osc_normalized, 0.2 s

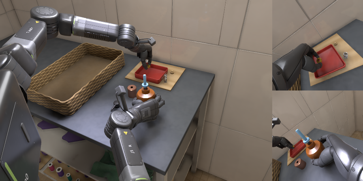R 420 319 893, 14 90 -41, 99 -16 0, 64, tips 16 8 124, 24 87 125, 6 88 125, -10 43 56, -22 42 51. L 496 561 883, 7 -7 -99, -67 -74 0, 8, tips 15 -31 124, 15 -64 126, 6 -45 62, -10 -43 56, -22 -41 51. Base. Camera 261 -326 1472, 15 77 -63, 97 -24 -7

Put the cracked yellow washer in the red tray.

[0.000, 0.000, 0.000, 0.000, 0.000, 0.000, -0.03, 0.000, 0.000, 0.000, 0.000, 0.000, 0.000, 0.000, 0.000, 0.000, 0.000, 0.000, 0.000, 0.000, 0.000, 0.000, 0.012, 0.001, -0.066, 0.000, 0.000, 0.000, 1.00, 0.000, 0.000, 0.000, 0.000, 0.000, 0.000, 0.000, 0.000, 0.000, 0.000, 0.000, 0.000, 0.000, 0.000, 0.000, 0.000, 0.000, 0.000]
